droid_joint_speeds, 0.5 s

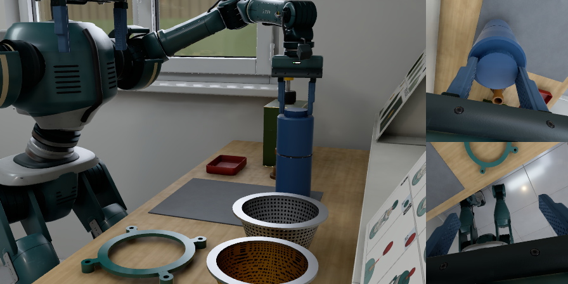R joints 146 39 -113 101 -47 98 -125, 376 -178 378, 0 0 -100, 0 -100 0, 110. L joints 121 34 -123 73 -61 84 144, 551 247 225, 0 0 -100, -92 -39 0, 53. Torso joints 335. Base. Camera 1041 -704 399, -59 77 -23, 79 61 -1

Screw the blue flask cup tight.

[0.00, 0.00, 0.00, 0.00, 0.00, 0.00, 0.00, 0.00, -0.13, 0.07, 0.25, 0.02, -0.19, 0.11, -1.87, 0.61, 0.000, 0.000, 0.000, 0.000]
